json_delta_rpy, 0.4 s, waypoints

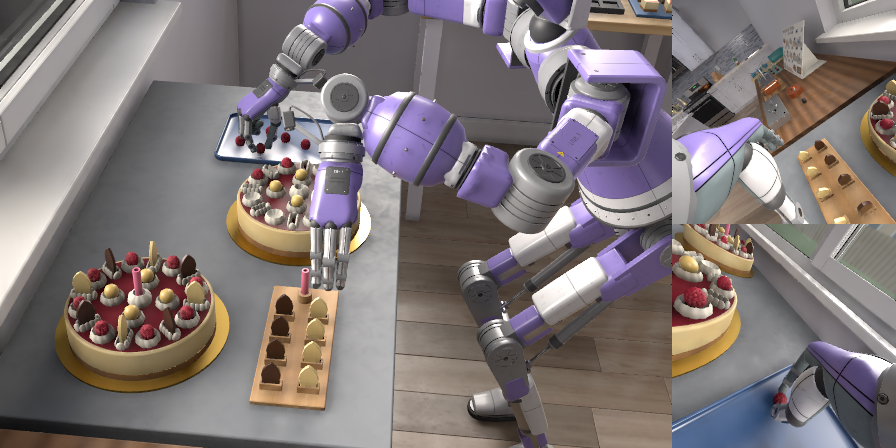R 636 -130 824, 0 0 -100, 94 34 1, 9, tips 15 28 125, 16 60 126, 7 44 74, -10 41 66. L 561 442 983, 0 0 -100, -18 -98 0, 96, tips 15 12 123, 21 -106 124, 4 -106 125, -13 -107 122. Base. Camera 678 1414 1756, -11 -80 -59, -99 10 4

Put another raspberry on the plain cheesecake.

{"right": {"position": {"x": 1.6, "y": 16.6, "z": 34.3}, "grip": 0.00, "thumb": {"thumb_x": 0.0, "thumb_y": 3.9, "thumb_z": -1.1}, "index": {"index_x": 0.4, "index_y": -3.3, "index_z": -0.7}, "middle": {"middle_x": 0.0, "middle_y": 0.1, "middle_z": -4.2}, "ring": {"ring_x": 0.0, "ring_y": 0.0, "ring_z": -3.0}}, "left": {"position": {"x": 0.1, "y": 0.0, "z": -0.1}}}
